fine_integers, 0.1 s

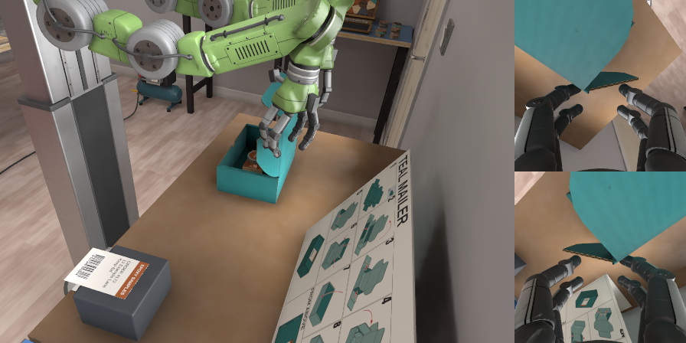R 565 -124 189, -10 -1 -99, 56 83 -6, 54, tips 18 -35 147, 18 35 147, -18 35 147, -18 -35 146. L 551 150 189, -11 0 -99, -63 77 7, 53, tips 19 34 146, 18 -35 147, -18 -35 146, -18 35 147. Base. Camera 709 -793 593, -24 78 -58, 94 33 6
56512,-12367,18925,-8926,-29137,580,5440,1850,-3510,14684,1842,3530,14663,-1842,3511,14686,-1842,-3517,14626,55140,15024,18864,10296,-28620,-585,5345,1861,3433,14612,1842,-3512,14690,-1842,-3506,14637,-1842,3521,14653,0,0,0

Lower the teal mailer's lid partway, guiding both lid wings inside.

56277,-10991,18899,-9569,-28941,549,5400,1852,-3512,14688,1842,3547,14661,-1842,3483,14683,-1842,-3457,14615,55069,13710,18851,10905,-28414,-601,5360,1861,3387,14621,1842,-3541,14693,-1842,-3460,14634,-1842,3491,14649,-1,-5,-2
